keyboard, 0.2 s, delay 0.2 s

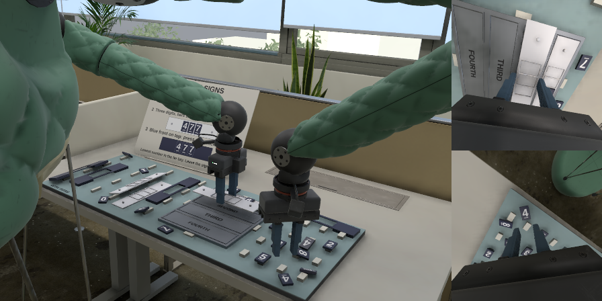R 136 484 780, 0 100 0, -98 0 -20, 27. L 18 501 1057, 0 100 0, 58 0 82, 44. Camera 560, 1 34 94, 100 -3 0

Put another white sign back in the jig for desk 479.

R> f1 s1 L> s1 x6
